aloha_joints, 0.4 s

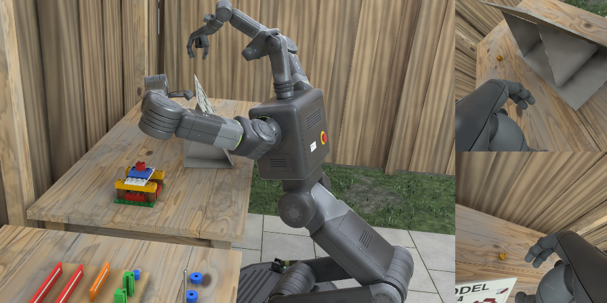R joints 145 43 -94 78 92 -88 35, 602 -261 352, 0 0 -100, 100 0 0, 44, tips 15 17 124, 24 76 125, 6 76 126, -10 40 66, -22 40 59. L joints 142 58 -113 117 121 -54 -17, 460 151 154, 0 0 -100, -37 93 0, 70, tips 15 -4 124, 24 -89 125, 7 -89 125, -10 -40 66, -22 -39 59. Torso joints 118. Base. Camera -426 1409 724, 42 -82 -38, -88 -48 6
[2.487, 1.012, -1.971, 2.039, 2.104, -0.937, -0.297, 0.73, 0.015, -0.004, 0.124, 0.024, -0.089, 0.125, 0.007, -0.089, 0.125, -0.010, -0.040, 0.066, -0.022, -0.039, 0.059, 2.536, 0.753, -1.633, 1.362, 1.607, -1.542, 0.614, 0.46, 0.015, 0.017, 0.124, 0.024, 0.076, 0.125, 0.006, 0.076, 0.126, -0.010, 0.040, 0.066, -0.022, 0.040, 0.059, 0.118, 0.000, 0.000, 0.000]

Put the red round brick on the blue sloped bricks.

done
